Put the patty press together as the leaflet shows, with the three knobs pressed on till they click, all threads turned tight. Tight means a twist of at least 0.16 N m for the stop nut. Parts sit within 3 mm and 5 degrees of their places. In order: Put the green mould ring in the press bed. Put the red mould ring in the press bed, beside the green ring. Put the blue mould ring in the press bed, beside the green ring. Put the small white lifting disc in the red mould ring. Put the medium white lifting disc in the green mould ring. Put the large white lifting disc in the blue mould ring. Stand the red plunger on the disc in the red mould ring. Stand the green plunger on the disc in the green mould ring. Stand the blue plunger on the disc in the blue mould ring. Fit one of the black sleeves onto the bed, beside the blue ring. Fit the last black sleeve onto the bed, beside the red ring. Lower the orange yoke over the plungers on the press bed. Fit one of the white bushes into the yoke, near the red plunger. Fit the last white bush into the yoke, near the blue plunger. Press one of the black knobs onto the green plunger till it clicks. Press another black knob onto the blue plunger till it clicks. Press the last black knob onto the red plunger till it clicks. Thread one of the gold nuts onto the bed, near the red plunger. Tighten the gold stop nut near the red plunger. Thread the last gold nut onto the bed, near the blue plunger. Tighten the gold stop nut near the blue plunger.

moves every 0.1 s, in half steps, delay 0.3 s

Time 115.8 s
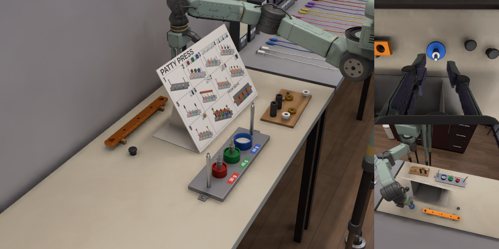C534 R489696640500600500552500585035e575658655

hold
hold
Re501490498
Re506470496
Re509456493
Re510454491
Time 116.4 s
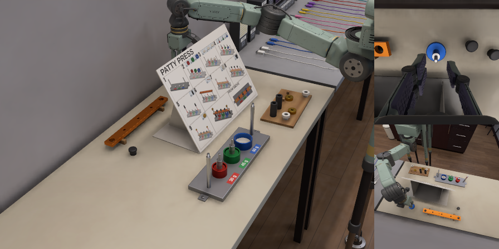C534 R489696639500600500552500585035e575658656

R500500500e509454486
Re509454482
Re508456479
Re507458477
Re504460474
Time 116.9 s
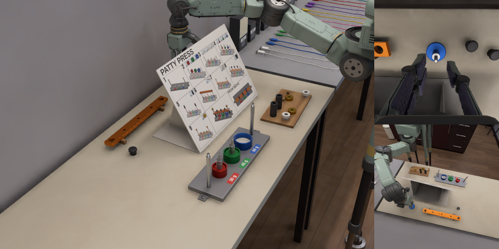C534 R489697639500600500552500585035e577648654

Re503462471
Re502472477
hold
hold
R500504500
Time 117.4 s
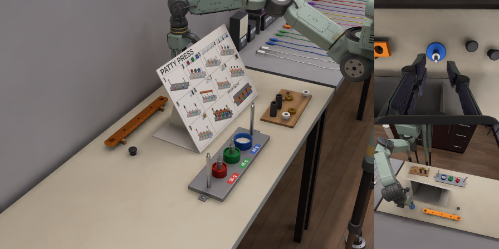C534 R489696639500600500552500585035e579637647

R500526500e497516514
R499550497e496534526
R500564500e495544535
R500560500e496546533
R500534500e497528520
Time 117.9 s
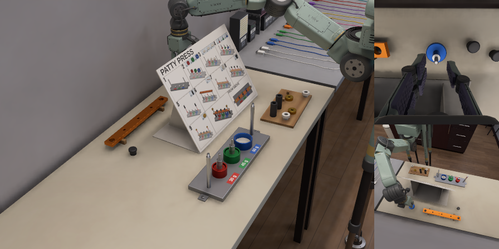C534 R489698639500600500552500585035e579637647

hold
R500500500
R500500500500500500476
hold
R500500500
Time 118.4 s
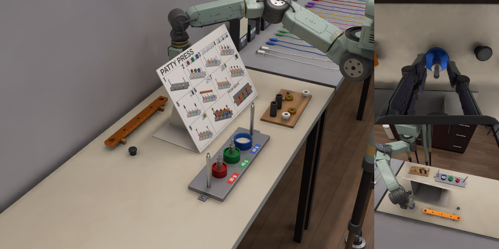C534 R489710639500600500552500585035e578645653

hold
hold
hold
hold
hold
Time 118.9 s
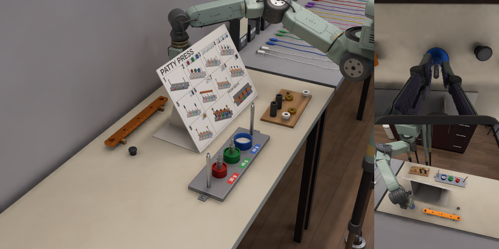C534 R489710639500600500552500585016e578645653

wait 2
R500482500e499502502
R500460500e499504502
R500430500e499502497
R501410498e497488486
R500398489
